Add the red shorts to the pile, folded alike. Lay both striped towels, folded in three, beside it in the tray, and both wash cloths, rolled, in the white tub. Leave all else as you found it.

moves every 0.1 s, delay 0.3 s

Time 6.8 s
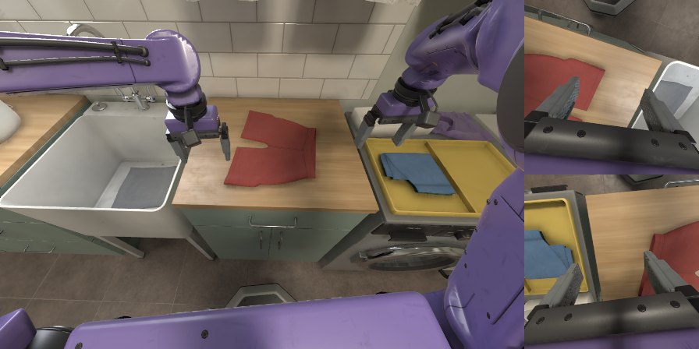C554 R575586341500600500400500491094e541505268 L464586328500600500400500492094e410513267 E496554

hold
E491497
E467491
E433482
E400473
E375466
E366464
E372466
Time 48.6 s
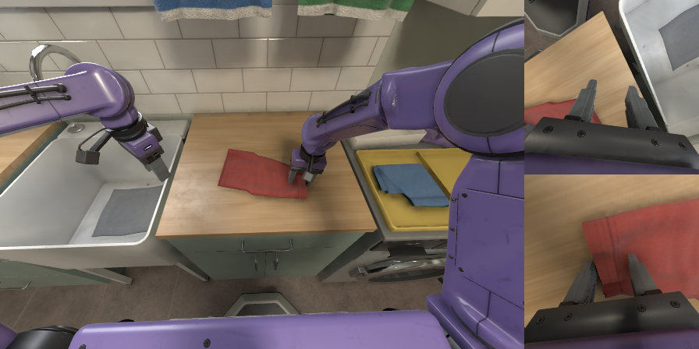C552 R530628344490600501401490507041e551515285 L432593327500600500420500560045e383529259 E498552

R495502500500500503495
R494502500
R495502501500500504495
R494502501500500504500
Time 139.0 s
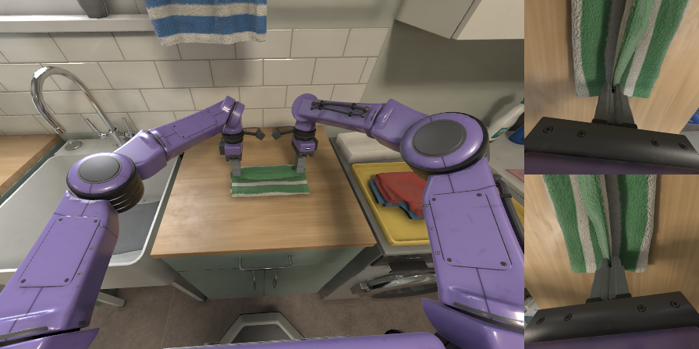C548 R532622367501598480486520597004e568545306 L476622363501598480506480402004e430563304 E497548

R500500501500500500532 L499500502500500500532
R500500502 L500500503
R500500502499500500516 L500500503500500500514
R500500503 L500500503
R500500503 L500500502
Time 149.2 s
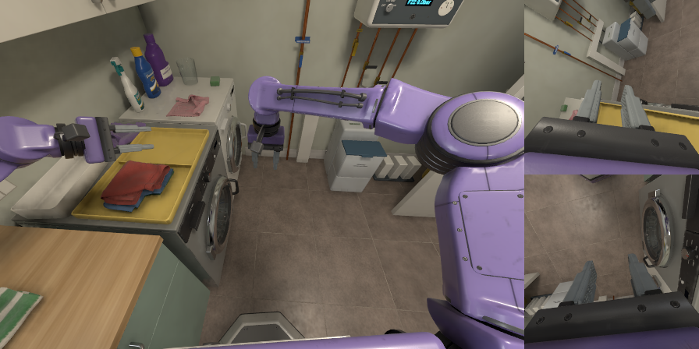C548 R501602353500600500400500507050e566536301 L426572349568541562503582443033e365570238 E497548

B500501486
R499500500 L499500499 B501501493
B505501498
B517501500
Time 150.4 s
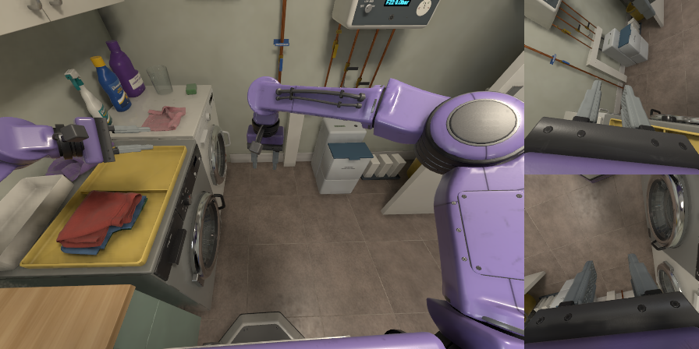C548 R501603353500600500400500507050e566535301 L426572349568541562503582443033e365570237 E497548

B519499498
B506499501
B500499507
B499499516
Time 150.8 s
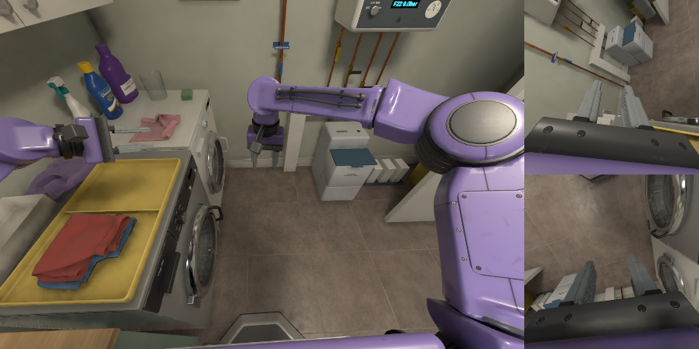C548 R501603353500600499400500507050e566535300 L426573349568541561503582442033e365570235 E497548

B500499524
R498501503 L498501502 B500499531
B500499536
R499499499 B500499542
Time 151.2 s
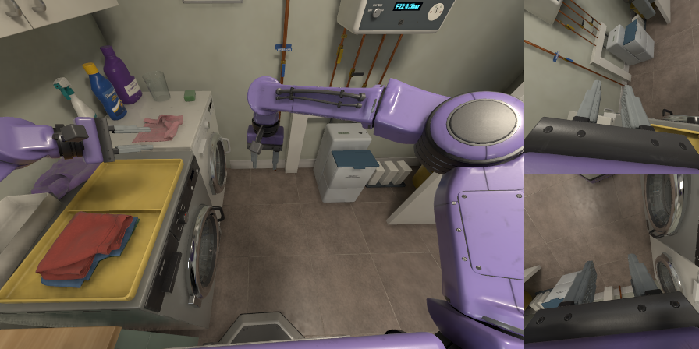C548 R501602354500600500400500507050e566536302 L426572349567540562503582443033e365570238 E497548

L499499498 B500499548
B500499555
B500499560
R499500500 B500499565
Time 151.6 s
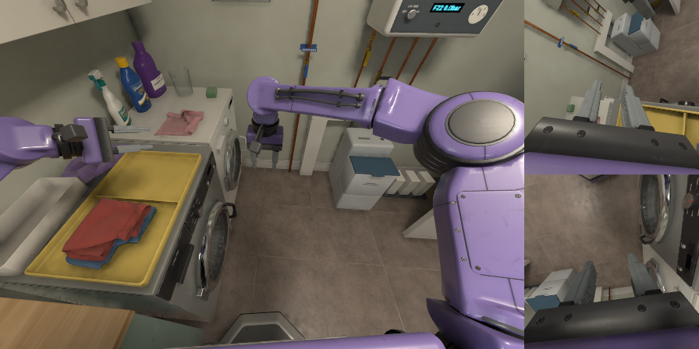C548 R501602354500600500400500507050e565536302 L426572349568540562503582443033e365570237 E497548

R499500499501499500500 B500499569
L500499498500499500500 B500499574
B500499577
R500500500500500500500 B500499581
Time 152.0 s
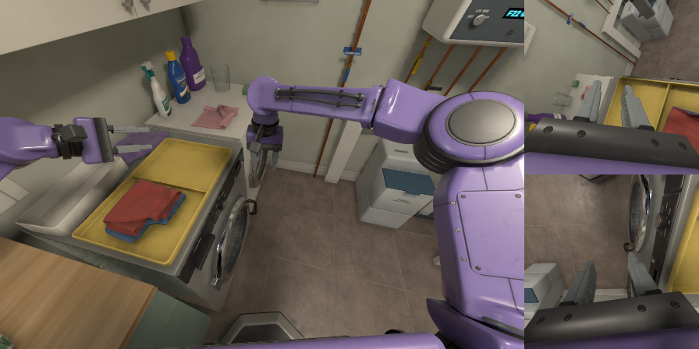C548 R500602353500600500400500507050e568535300 L426572349568540562503582443033e365570241 E497548

B500499583
L500500500 B500499586
B500499587
B501499588
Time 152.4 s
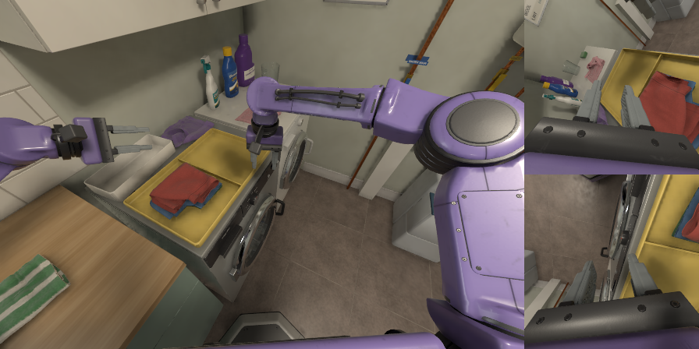C548 R500602354500600500400500507050e568535299 L426572349567541562504582443033e365570241 E497548

R500499500 L500500499 B501499588
R500499500 B501499588
B500499587
B500499585
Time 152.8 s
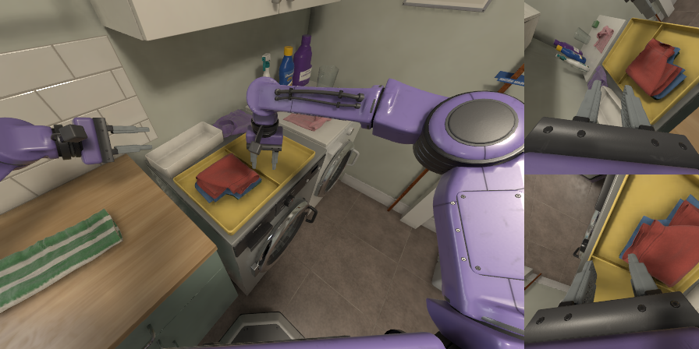C548 R500602354500600500400500507050e568535299 L425572349567541562504582443033e365570241 E497548

B501499583
B501499581
B501499578
B500499574
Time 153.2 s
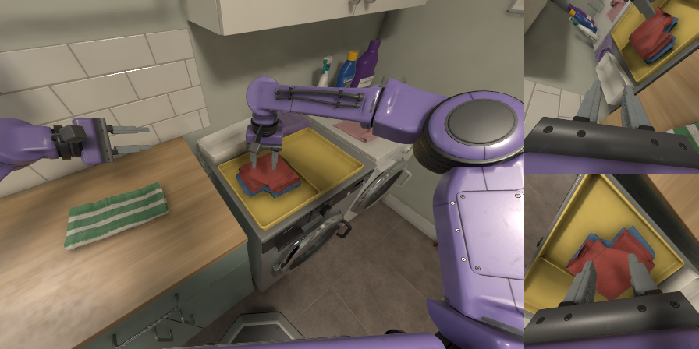C548 R500602354500600500400500507050e568535300 L425572349567540562504582443033e366570241 E497548

B501499568
L501499500 B501499564
R501500500 B501499559
B501499554
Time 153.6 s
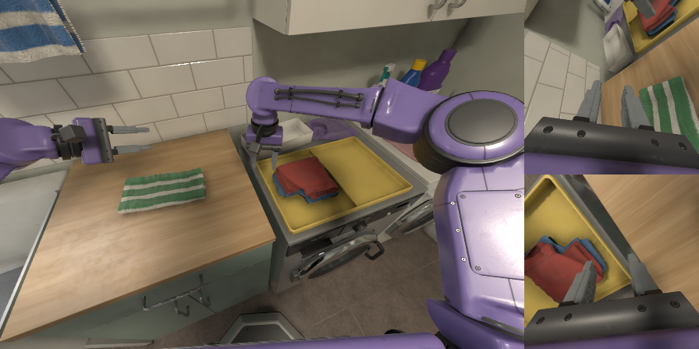C548 R500602354500600500400500507050e566535302 L425572349567540562504582443033e365570237 E497548

R501500500 B501499547
B501499540
B500499534
R502500500 L502500500 B500499527
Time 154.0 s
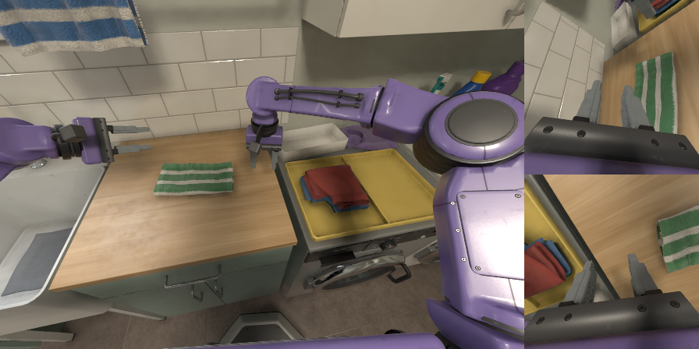C548 R500602354500600500400500507050e566535302 L426572349567540562504582443033e365570237 E497548

B500499520
B501499512
L502500501500501500500
hold
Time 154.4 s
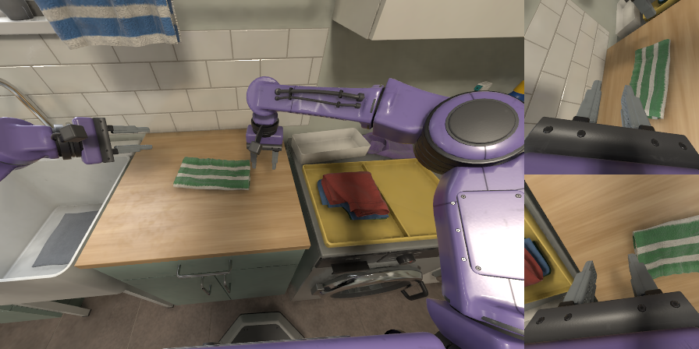C548 R501602354500600500400500507050e566535302 L426572349567540562504582443033e365570238 E497548

R501500500
hold
hold
R493507506500500501503 B500500500
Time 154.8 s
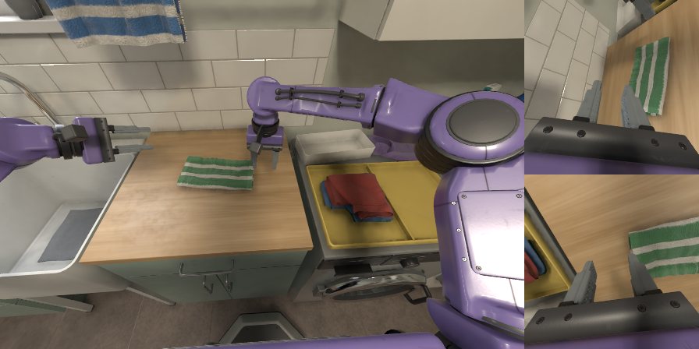C548 R501602354500600500400500507050e566535301 L426572349568540562503582443033e365570237 E497548

R485516514500500503500
R475528524500499506500
R469534529500499507500
R468537530501499508500
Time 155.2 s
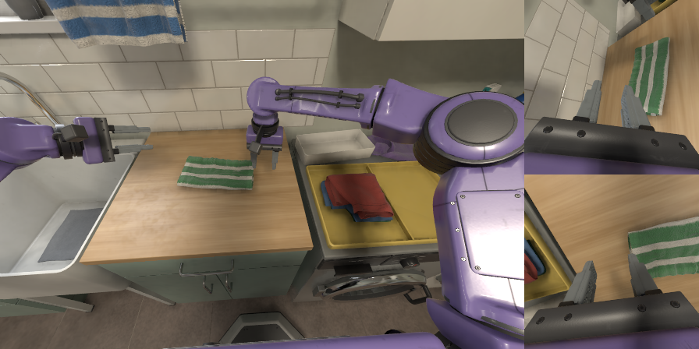C548 R499604355499600500400499507053e564537303 L426572349568540562503582443033e365570238 E497548

R471535526501499509500
R478532519501499509500e487531509
R486528512501499508503e496525507
R493525506501499505500e500518505
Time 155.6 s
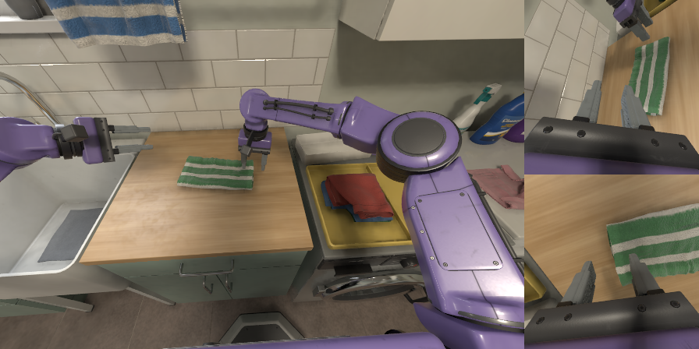C548 R488617365489599500401489505053e555548307 L426572349568540562503582443033e365570237 E497548

R497522503e501513503
R499519501
R500517500
R500513500
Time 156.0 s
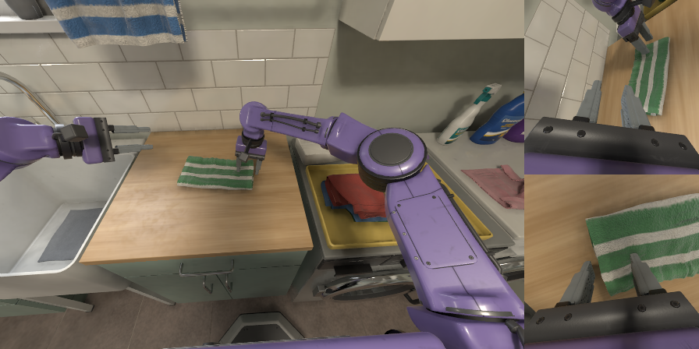C548 R485624367484599500401484504056e553555309 L426572349568540562503582443033e365570237 E497548

R500509500
R500505500
hold
hold
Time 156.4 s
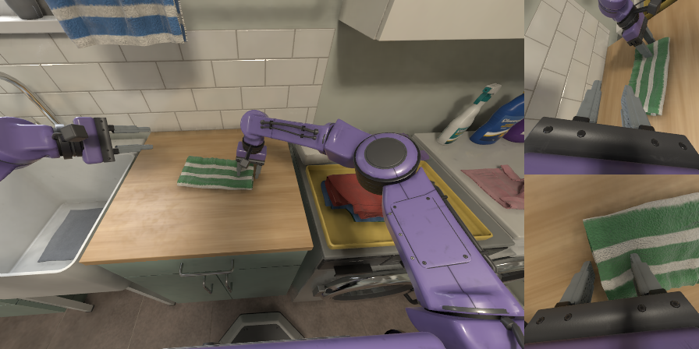C548 R485629368484599501401484504056e553557310 L426572349568540562503582443033e365570237 E497548

hold
R499503500500500500494
R498503500500500500488
R497503500500500501500
R496502500500500501493
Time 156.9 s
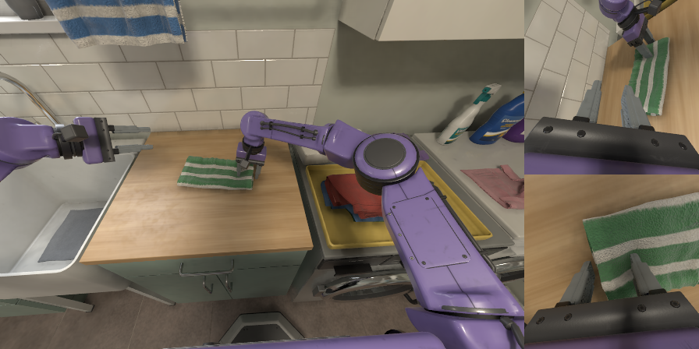C548 R485629368484599501401484504044e553557310 L426572349568540562503582443033e365570238 E497548

R495502500500500502500
R496502500500500502494
R495502500500500503500
R496502500500500503494
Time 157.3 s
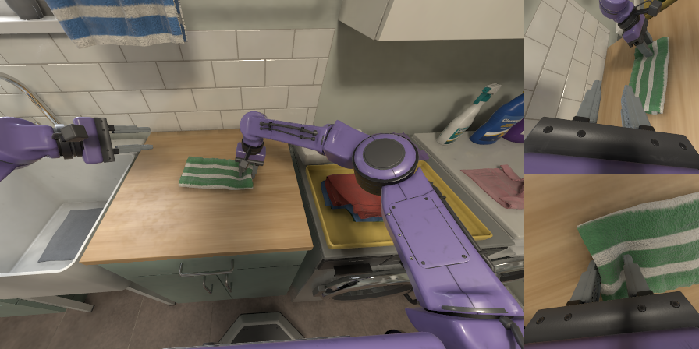C548 R484629368482598501402482504031e553557310 L426572349568540562503582443033e365570238 E497548

R495502500500500504500
R495502500499500504493
R495502500499500504500
R495502500500500503490
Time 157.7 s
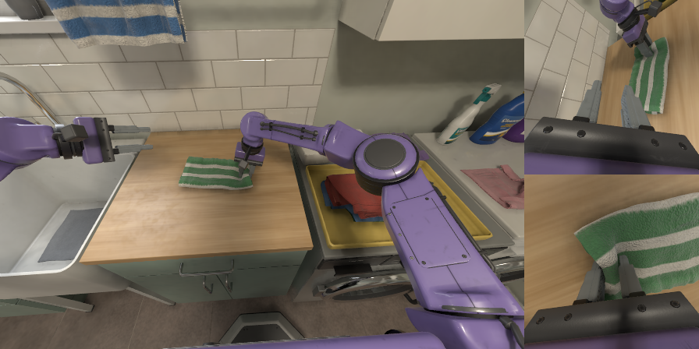C548 R482629368478597502403478504020e553558310 L426572349568540562503582443033e365570238 E497548

R495501500500500502490
R495501499500500501492
R496502499500500501493
R497502499500500500493
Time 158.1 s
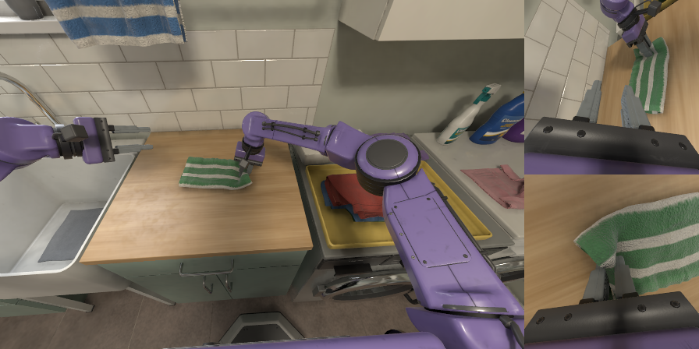C548 R481629368475597502403475504015e554558310 L426572349568540562503582443033e365570238 E497548

R498503499500499500493
R499502499499499500493
hold
hold
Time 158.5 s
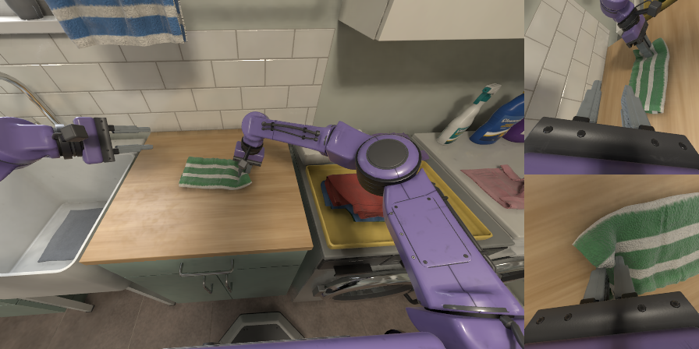C548 R481628368474597502404474504013e554558310 L426572349568540562503582443033e365570238 E497548

hold
hold
R500493498500501499500
R501483496499503498500
R503467494499505498500
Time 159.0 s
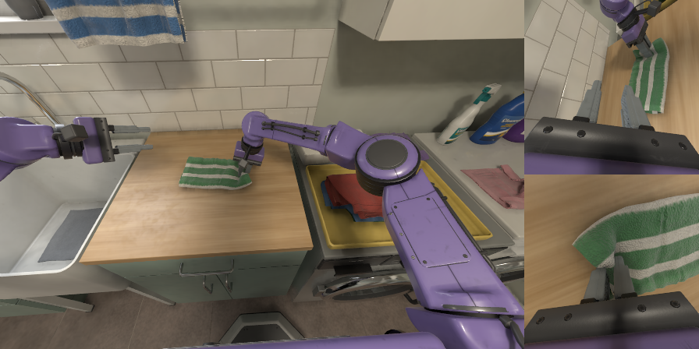C548 R481628368474596501404474504013e554558310 L426572349568540562503582443033e365570237 E497548

R506456493498506497500e507476493
R510448492498506497500e509473492
R512448491498507497500e509473492
R514449492498508498500e511472490
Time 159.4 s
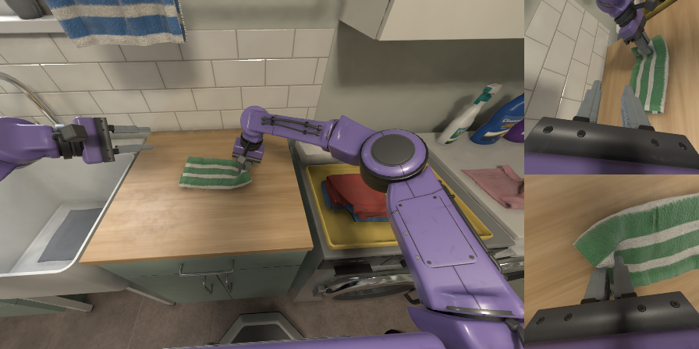C548 R481620366476597502403476509013e555552309 L426572349568540562503582443033e365570237 E497548

R514450492499509498500e511472489
R518448493500511499500
R521447493501513500500
R525446494502514501500
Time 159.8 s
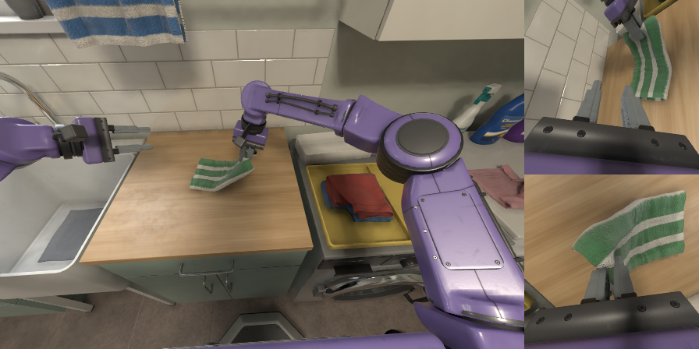C548 R486603364478598502404478517012e559543306 L426572349568540562503582443033e365570237 E497548

R529446495502515501500
R532447495502515501500e524474480
R535450496502515500500e525478480
R537456496502514500500
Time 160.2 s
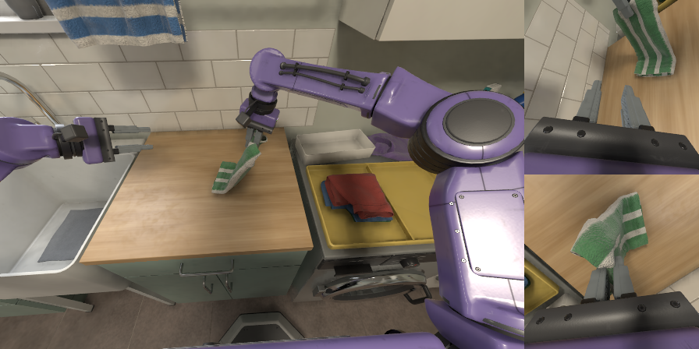C548 R493585362478597507408477531012e566533300 L426572349568540562503582443033e365570237 E497548

R538462497502514501500
R539471498502515501500
R540479499502515501500
R542486500502514500500
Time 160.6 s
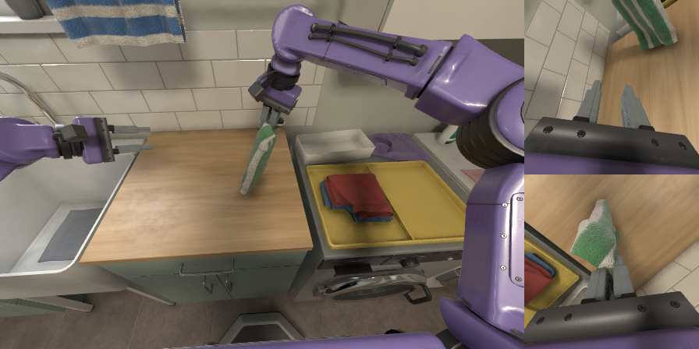C548 R505570361479597513415476546012e574526293 L426572349568540562503582443033e365570237 E497548

R544490500502514500500e528496483
R546493501503514500500e530499483
R549494501503514500500e530500483
R552494502503513500500e529500481
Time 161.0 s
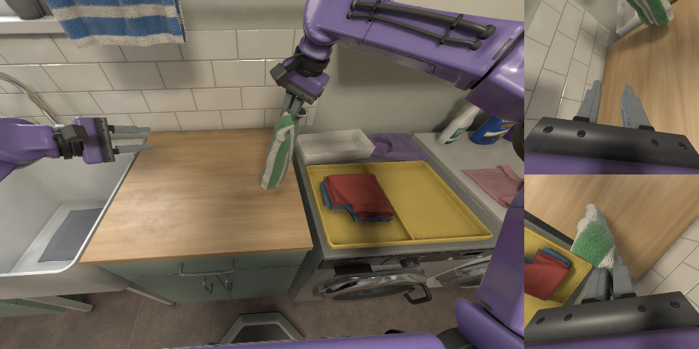C548 R519564361481596519423473558012e583522287 L426572349568540562503582443033e365570237 E497548

R554494502502513500500e528502481
R556495503503514499500e528504481
R557496503503514499500e527506482
R559496504503514499500e526507482
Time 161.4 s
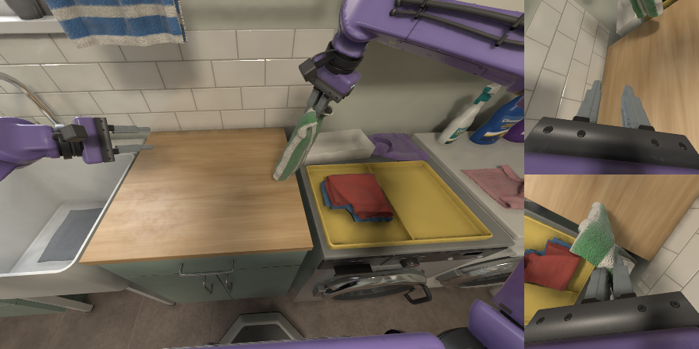C548 R538562362485595526435470570012e593522281 L426572349568540562503582443033e365570237 E497548

R559496504502514500500e524508483
R560497505502514500500e522508484
R559498506503514500500e521509486
R559498507503513500500e519510487
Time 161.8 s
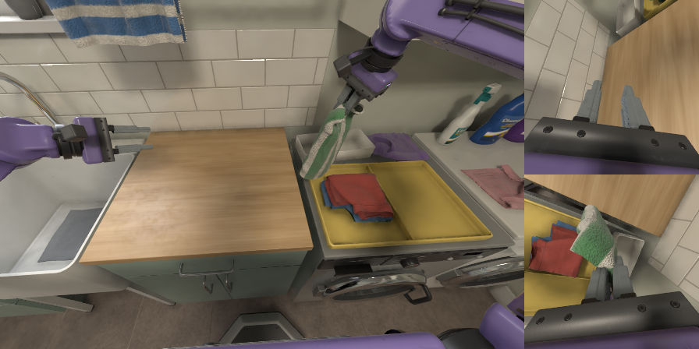C548 R557560363489594531446468578011e602525275 L426572349568540562503582443033e365570237 E497548

R558498508503514500500e517510489
R557498508503513500500e514510491
R556499509503513500500e513510493
R554501510503511501500
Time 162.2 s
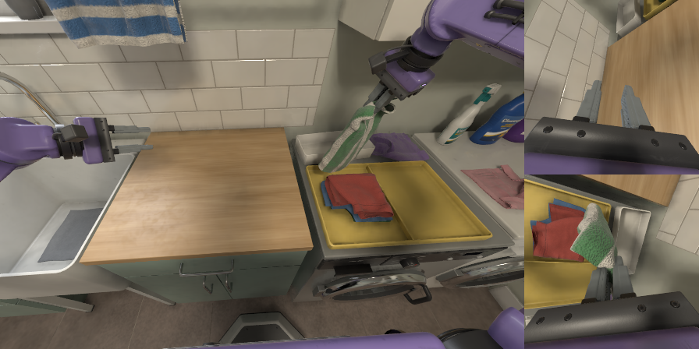C548 R574560365493593535457466584011e609528270 L426572349568540562503582443033e365570237 E497548

R552503510503510502500
R552505511503509503500
R552507511503508504500
R552509512503508504500
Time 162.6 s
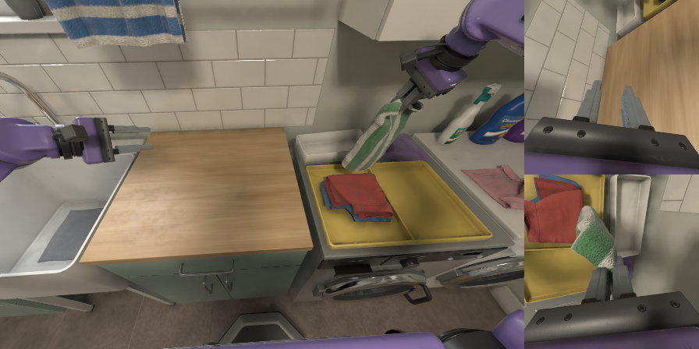C548 R594560369497592539470462588011e613532268 L426572349568540562503582443033e365570237 E497548

R551511513503508504500e508516504
R551513514503508503500
R551514514503508503500
R551515515504508503500
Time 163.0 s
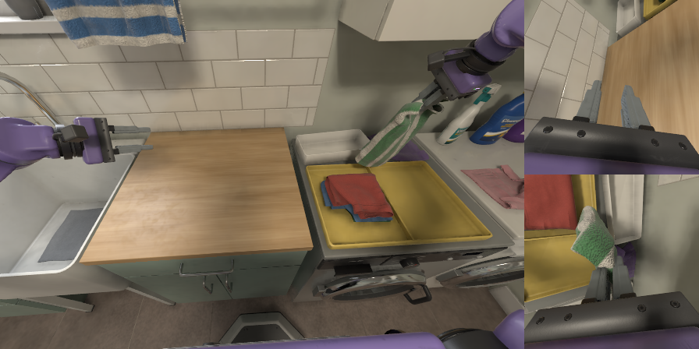C548 R609563372496591542479459589011e616536269 L426572349568540562503582443033e365570237 E497548

R549515515504508503500
R543514514503507503500
R534511511502506502500
R521507508
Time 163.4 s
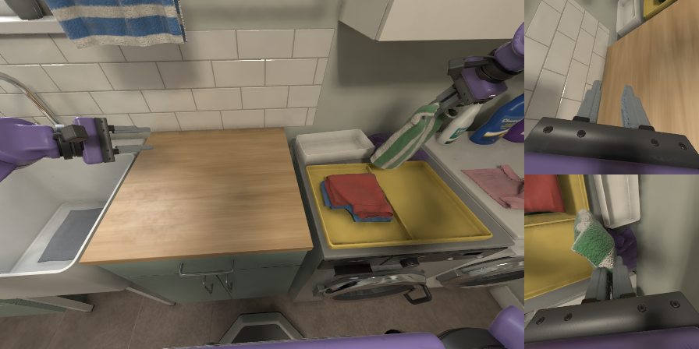C548 R628569378496589545489455588011e617540272 L426572349568540562503582443033e365570237 E497548

hold
R502500501501501500500
hold
hold
